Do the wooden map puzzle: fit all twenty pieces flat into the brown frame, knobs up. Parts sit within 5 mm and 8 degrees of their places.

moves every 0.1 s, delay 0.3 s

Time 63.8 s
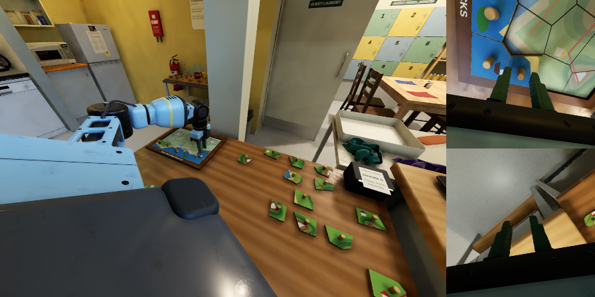C538 R611574191500600500443500582030e597544120 L477621399500600500543500590030e420553347 E556538

L511499434501479509500
L511500434500479510500
L512500433500478511500
L512500433499476511500e523512511
L512500433498475511500
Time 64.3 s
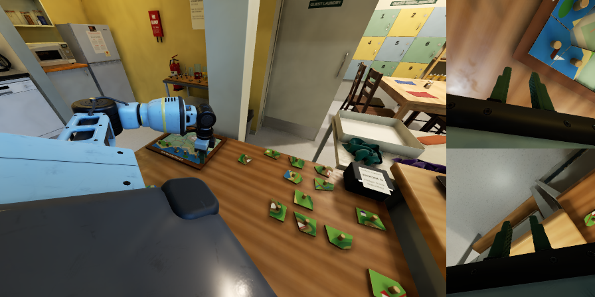C538 R611574191500600500443500582030e597544120 L483617368486599502512500599030e417552346 E556538

L512499433497474512500
L512500432495474512500
L512500434495475511500
L511502442495478509500
L509504452495481508500
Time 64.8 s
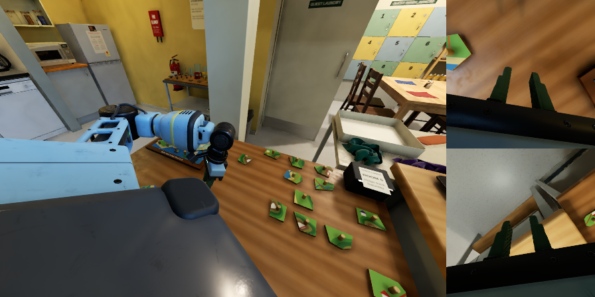C538 R611574191500600500443500582030e597544120 L489617332467594489467500594030e432560352 E556538

L506506468495486505500
L504508481497491503500
L502506492
L501502497499499500500
L500500500
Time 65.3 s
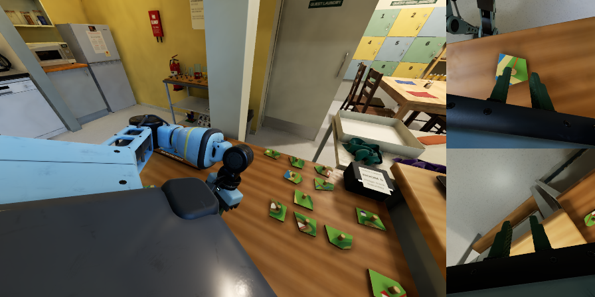C538 R611574191500600500443500582030e597544120 L493619307462587470437500578030e443568353 E556538

hold
L500501500
L499505499
L498510499e500500500
L499515500e501501500
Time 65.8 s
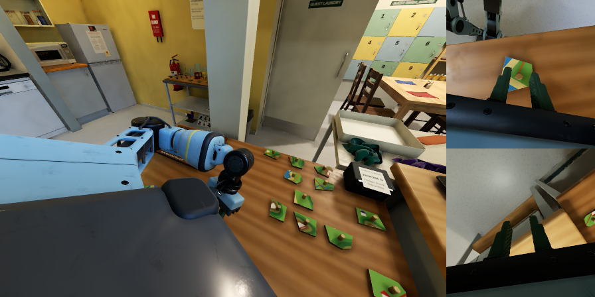C538 R611574191500600500443500582030e597544120 L493620305462587468436500577030e443568353 E556538

L500516500500500500470
L500510500
L500505500
hold
hold
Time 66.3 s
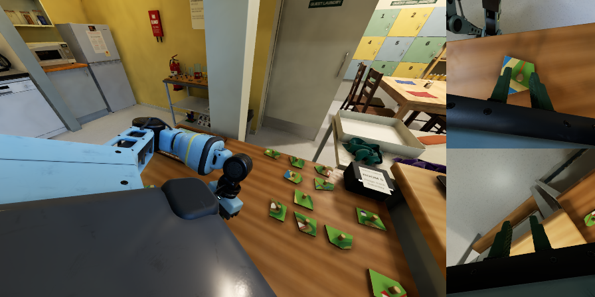C538 R611574191500600500443500582030e597543120 L493626305462587468436500577015e443569352 E556538

hold
L500494500
L500485502500501500500
L498472509500507500500
L494465519500513500500
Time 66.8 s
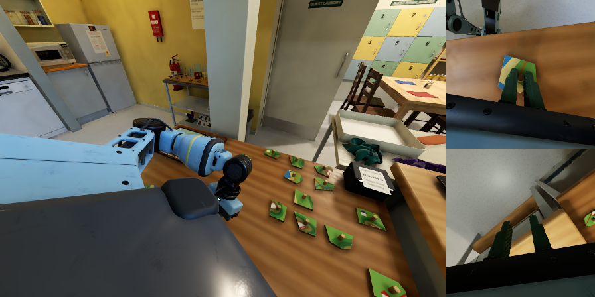C538 R611574191500600500443500582030e597544120 L493625305462587468436500577012e443569352 E556538

L489472536500518500500
L485484551500521500500
L483493559500522501500
L482498561500523501500
L483500560500523500500e483487497
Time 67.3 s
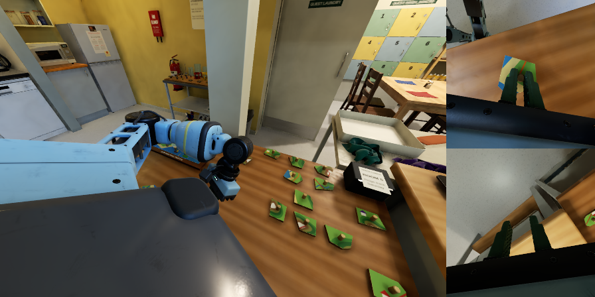C538 R611574191500600500443500582030e597543120 L489612320456587478457501590012e438562353 E556538

L483500560501523500500e485485497
L483500561501523500500
L483501562501523500500
L483501562501523499500
L483501561501523499500
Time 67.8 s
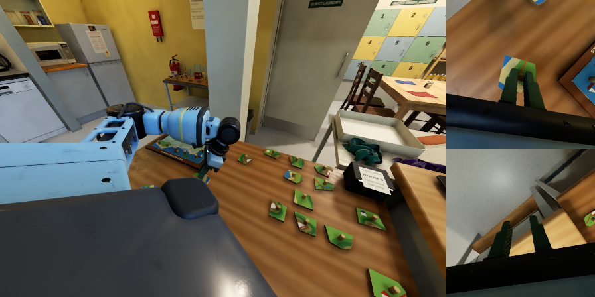C538 R611574191500600500443500582030e597544120 L479611353450587498498501600012e430556351 E556538

L483501561501523500500
L483501562501523500500
L484502561501523500500
L484505557501522500500
L488513545501517500500
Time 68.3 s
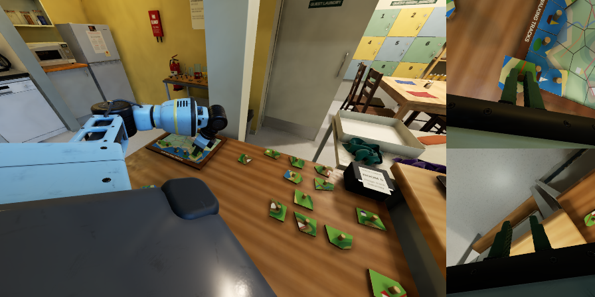C538 R611574191500600500443500582030e597544120 L470611385454587519539501592012e423554349 E556538

L492520532501511499500
L496521518501506499500
L499517507
L500510502
hold
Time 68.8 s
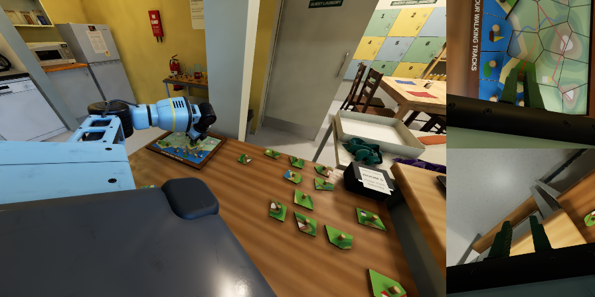C538 R611574191500600500443500582030e597544120 L464618406461587530561500579012e422554348 E556538

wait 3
L499501500
L499503500
L499505500
L500505500
L500505499
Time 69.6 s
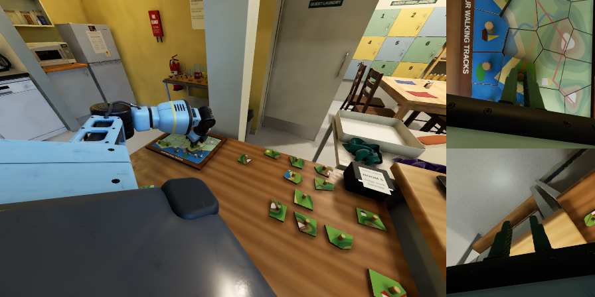C538 R611574191500600500443500582030e597544120 L464621407461587531562500579012e422555348 E556538

L501506499
L501506499
L500504500
L500503500500500500500
hold
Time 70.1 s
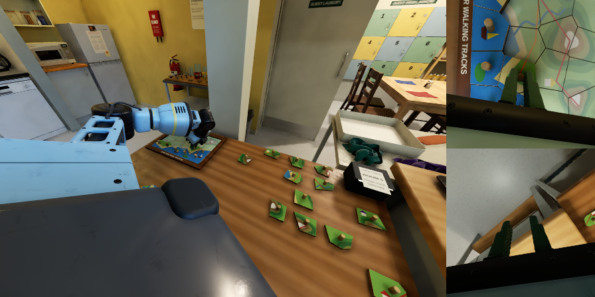C538 R611574191500600500443500582030e597544120 L464624406461587531562500579012e423556348 E556538

hold
L500502500500500500510
L499501500500500500519
hold
L500498500
L501492500
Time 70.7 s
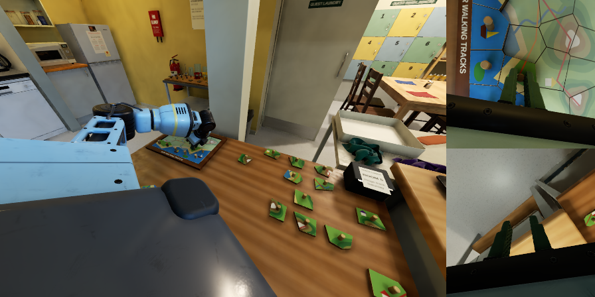C538 R611574191500600500443500582030e597544120 L464625406461587531562500579027e423556348 E556538

L504485499
L519482492499499499500
L537484485497498497500e519501508
L553491480496497496500
L560497477496496495500
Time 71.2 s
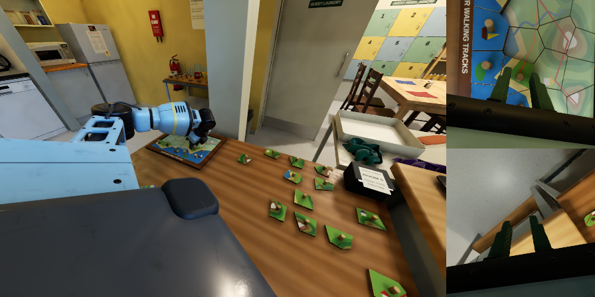C538 R611574191500600500443500582030e597544120 L466620406461587531562500579031e424555349 E556538

L562501475496495495500
L562501475496496495500
L563500475496496494500
L562500476497496494500
L562501476496496494500
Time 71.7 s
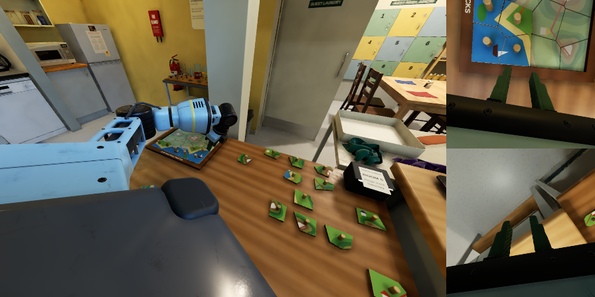C538 R611574191500600500443500582030e597543120 L495617394467592522556500583031e444560354 E556538

L562501475496495493500e548505497
L562501475496494492500e546504494
L563501475496495492500e547504491
L563501475496495492500e548504488
L563500476496495491500e547502485
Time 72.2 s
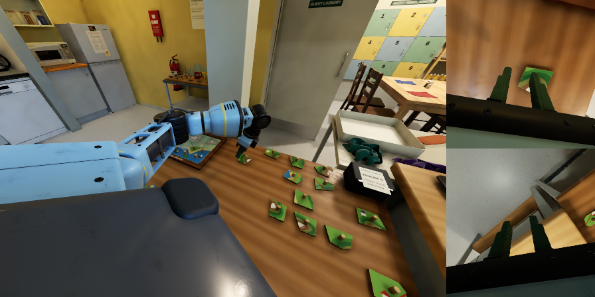C538 R612574191500600500443500582030e597544120 L529617381477596513549500587031e470564354 E556538

L562501476496494491500e546501482
L560501477497494491500
L553502479497496492500
L543503483498497494500
L529506489499497496500
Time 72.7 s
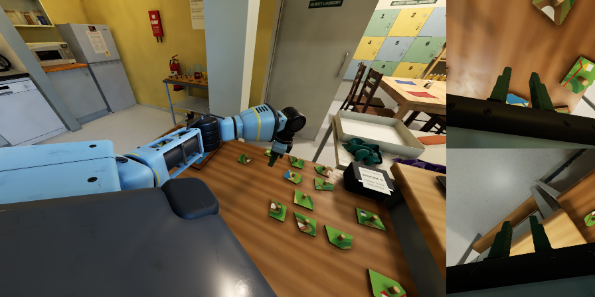C538 R611574191500600500443500582030e597544120 L563618368491600503539500592031e496565345 E556538

L517508494499498497500
L507506498
L502502500500500499500
L500500500
hold
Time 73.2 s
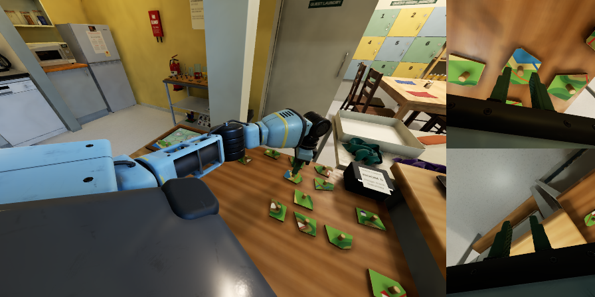C538 R611574191500600500443500582030e597544120 L581620361499600500534501594031e508565337 E556538

L500501500
L500506500
L500512499
L501516499
L501516500501500499469
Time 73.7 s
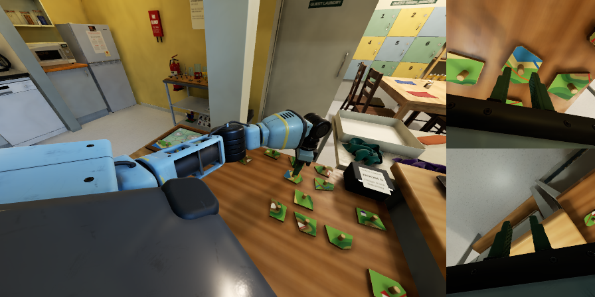C538 R611574191500600500443500582030e597544120 L581621361500600500534500594031e507566337 E556538

L500511500
hold
L500501500
hold
hold
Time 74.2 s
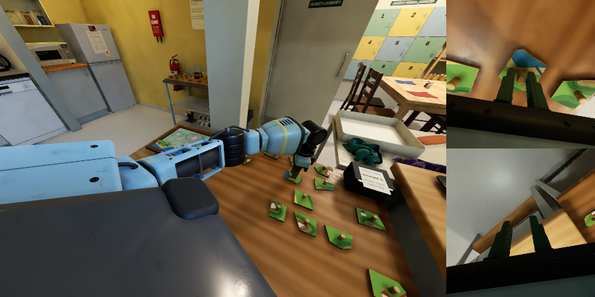C538 R611574191500600500443500582030e597544120 L581628361501600501534499594012e507569337 E556538

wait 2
L500492500499500501500
L498482500499498501500
L490469504500493500500
L478464509500487500500
L461472517499483500500e460492527
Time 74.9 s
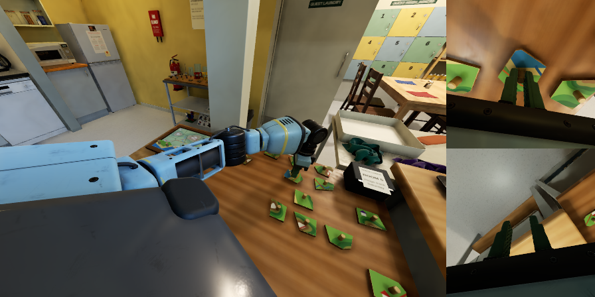C538 R611574191500600500443500582030e597544120 L581624360500600500533500594012e507567337 E556538

L448485522499481500500
L441495525500480500500
L440499525500480500500
L440500526499480501500
L441500525499480501500
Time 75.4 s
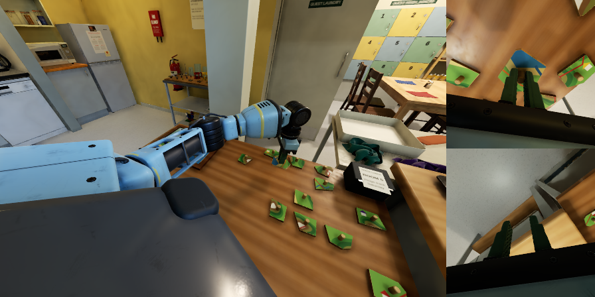C538 R611574191500600500443500582030e597544120 L559612370501600500503500600012e484565350 E556538

L441500525500480500500
L441500525500479500500e447492503
L440500525499479500500e449489500
L441500525500480500500e454488498
L441500526500480501500
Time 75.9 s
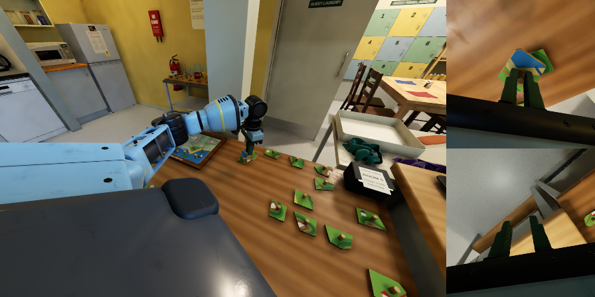C538 R611574191500600500443500582030e597544120 L527612383501600500465500594012e455565355 E556538

L441500526500480501500
L440500525500480500500
L440500525500480500500
L441500525500480500500
L442500525500480500500
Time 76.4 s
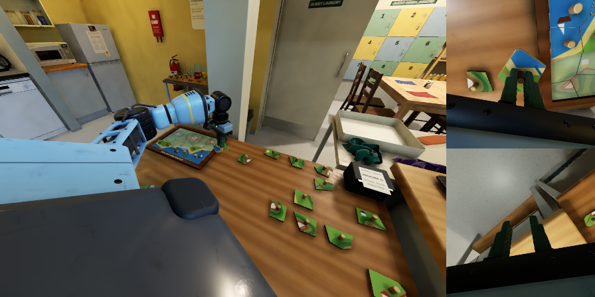C538 R611574191500600500443500582030e597544120 L494613397500600500432500574012e431558351 E556538

L442500525501480500500
L444503524501481500500
L454511519500485500500
L467519514500489500500
L481520509500494501500
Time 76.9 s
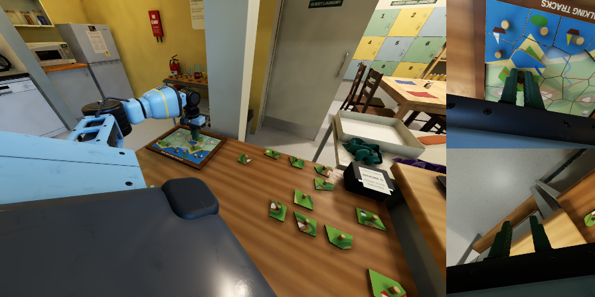C538 R611574191500600500443500582030e597544120 L462613411501600500410501544012e419552347 E556538

L493517504
L499510500
hold
hold
hold
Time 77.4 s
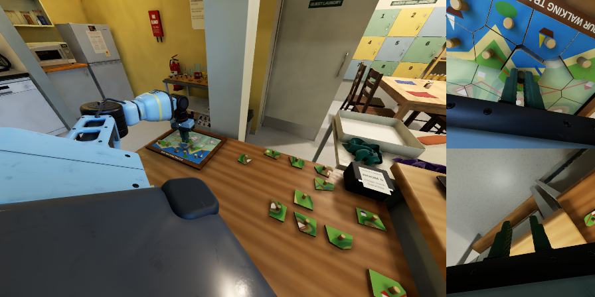C538 R611574191500600500443500582030e597544120 L453622415500600500406500534012e419553346 E556538

hold
L500501500
L499503500
L499505500
L500506500
L500506500
L500506499
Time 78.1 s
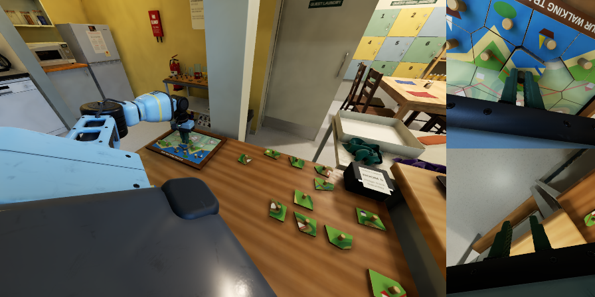C538 R611574191500600500443500582030e597544120 L452623414500600500406500534012e419553346 E556538

L500505499
L501505500
L501504500
hold
hold
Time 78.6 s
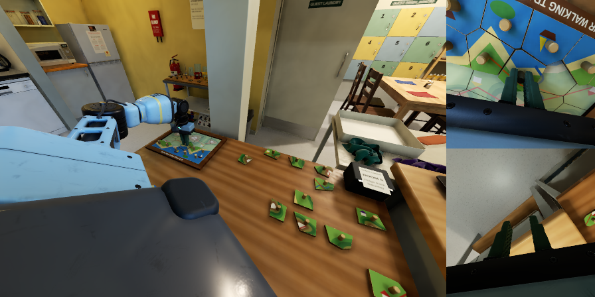C538 R611574191500600500443500582030e597544120 L452626414500600500406500534012e419554347 E556538

L500501500500500499510
L500500500500501499519
hold
L500500500500500500500
hold
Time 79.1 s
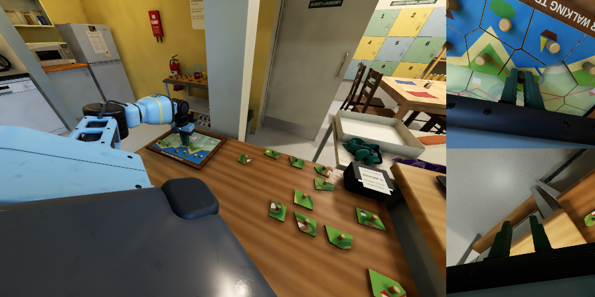C538 R611574191500600500443500582030e597544120 L452626414500600500406500534020e419554347 E556538

L500498500
L500492500
L499485497
L494481482499499500500
L487481465
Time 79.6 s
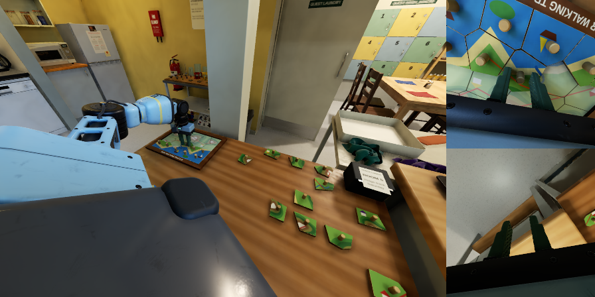C538 R611574191500600500443500582030e597544120 L452625414500600500406500535031e419554346 E556538

L481488450497498501500e464464474
L479495441496498501500e465466470
L478500437496498501500
L478500436495497501500
L478500436495497501500
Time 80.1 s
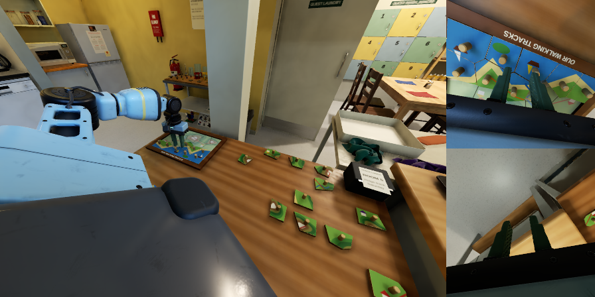C538 R611574191500600500443500582030e597544120 L446618394499600497405500533031e404539336 E556538

L477500436495497501500
L477501436495497501500
L479501439495497501500e485478464
L482502447495498501500e489484469
L485504457496498501500e493487476
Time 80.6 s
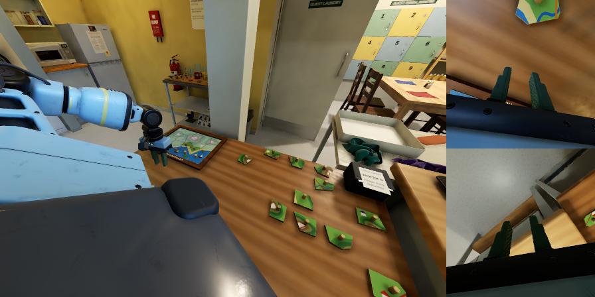C538 R612574191500600500443500582030e597544120 L434618360498599489404501528031e392521316 E556538

L489507471
L494508484498499501500
L497506493
hold
hold
